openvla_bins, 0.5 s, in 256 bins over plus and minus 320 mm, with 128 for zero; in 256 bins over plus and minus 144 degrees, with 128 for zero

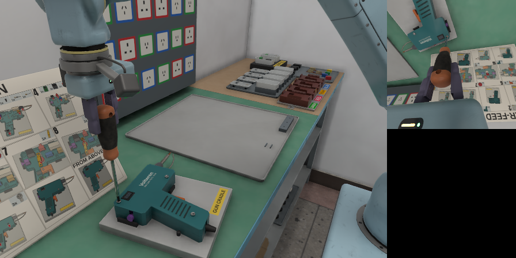R -152 -7 437, -1 89 45, -49 39 -78, 28. Base. Camera 414, 1 -89 -46

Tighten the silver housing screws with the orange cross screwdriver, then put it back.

134 119 128 128 121 125 0 128 128 128
